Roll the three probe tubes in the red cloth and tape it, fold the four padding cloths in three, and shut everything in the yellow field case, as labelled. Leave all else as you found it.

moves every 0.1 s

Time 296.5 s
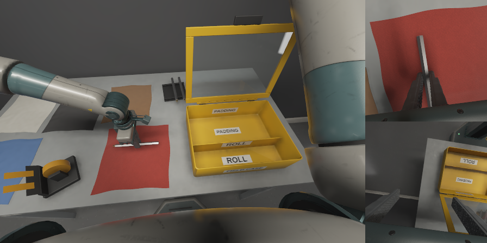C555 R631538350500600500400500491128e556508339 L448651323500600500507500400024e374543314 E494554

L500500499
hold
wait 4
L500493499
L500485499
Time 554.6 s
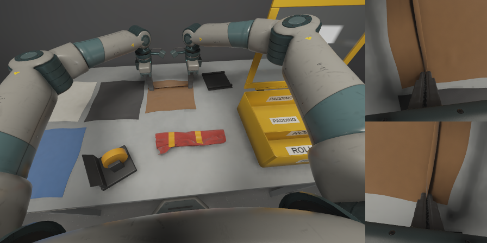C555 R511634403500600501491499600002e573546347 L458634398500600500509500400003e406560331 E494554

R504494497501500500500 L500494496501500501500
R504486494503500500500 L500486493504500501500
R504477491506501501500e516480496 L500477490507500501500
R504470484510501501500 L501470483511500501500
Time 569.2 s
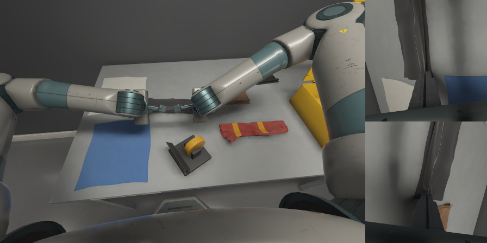C555 R515632362497581559496441581002e589540343 L460632359498581559504559419002e378566316 E494554

hold
R499499495500501500510 L499499498501501500510
R500498498501501500506 L500498499501501500506
R500497500501500500508 L500497501500500500512
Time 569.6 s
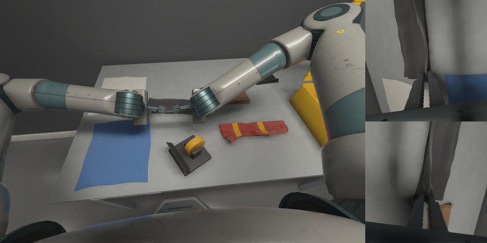C555 R514632360499581559498441581008e588540343 L460632359498581559502559419009e377566316 E494554

R500496502 L501496503500500500500
R500496503500500500500 L501496503
R500496500 L501496500
R500497496 L500496495
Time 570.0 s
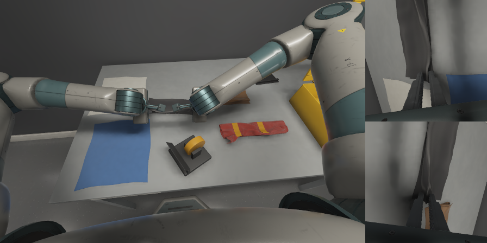C555 R514631361499581559498441581013e588540343 L460631360498581559502559419014e377565316 E494554

R500496488 L500495488
R501494483e497495501 L500494482
R501491481498500500500 L501491482498500500500
R501488484495500500503 L501489484495500500503
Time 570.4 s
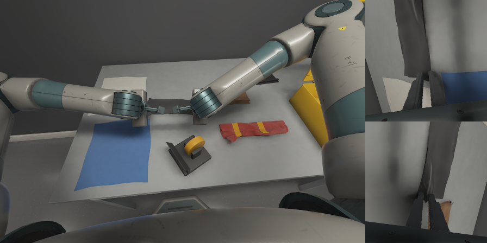C555 R515630357498581559498441581013e588539343 L460630356498581559502559419014e377565316 E494554

R501485489491500500500 L501484489491500500500
R501481494488500499500 L501481494488500500500
R500477498487500499500 L501477498487500500500
R500475499487500500500 L500475500487500499500
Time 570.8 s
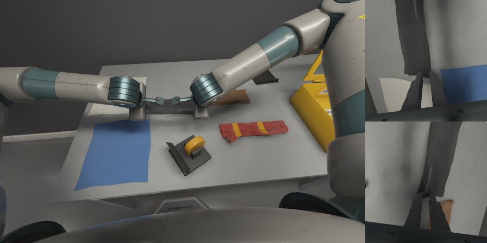C555 R515624355499588548497452588016e590532341 L460624353498588548502548412017e377559317 E494554

R499477500490500500500 L500477500490500499500e500475501
R500481500493500500500 L500481500493500499500e499481500
R499488500496500500500 L501488500
L501494500498500500500
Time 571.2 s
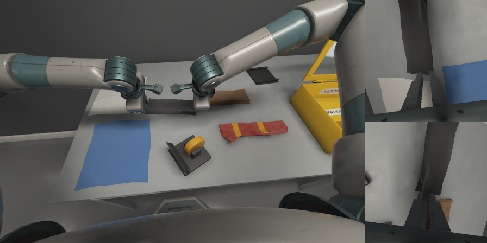C555 R514619355499591541497459591016e593526339 L460619354499591542503542409017e377553317 E494554

hold
hold
hold
hold
R500499504499500500503 L499499503499500500503
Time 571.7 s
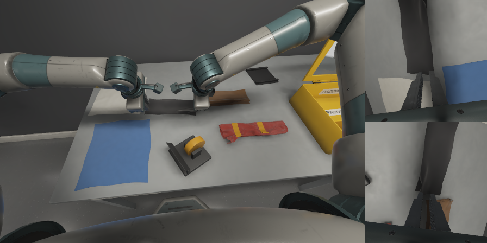C555 R514619355499591541498459591016e593526339 L460619354499591541503541409017e377552317 E494554

R500500511497499500509 L499499510497500500508
R498501523494499500500 L498500522494499500500
R497501535492499500508e502501499 L497501533492499499508
R495501547489499499500 L496501544489498499500
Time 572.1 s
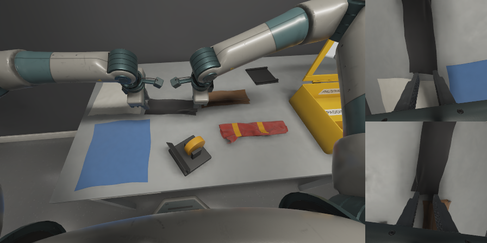C555 R514619361499593536497464593033e594527339 L460619359499593536503536407033e378552318 E494554

R494501556487498499507 L495501552487498499508
R493501561486497499500 L494500556486498499500
R493501563485497500508 L494501559485498499507
R494500564485498500500 L494501559485498499500
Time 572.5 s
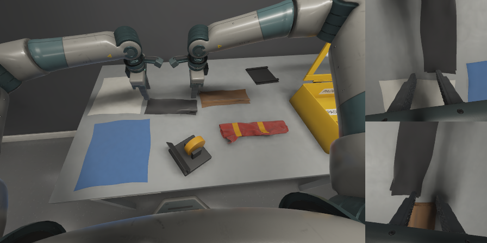C555 R512619377500597524495477597049e590529340 L458619374499597523505523403049e384551321 E494554

R494500563486498500506 L495501558486498499506
R494500559487498500500 L495500554487498499500
R495500552488498500500 L495500548489498499500
R496500540491498500500 L496500537491498499500
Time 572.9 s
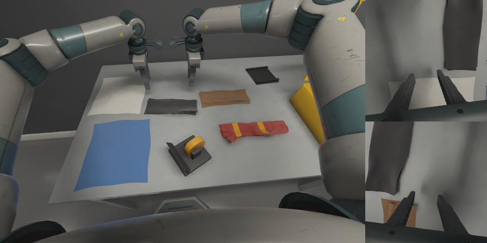C555 R510619398500600505492495600054e578535344 L456619394500600505508505400054e398551328 E494554

R497499527494499499500 L498499525
R498499514 L499499514497499500500
hold
hold
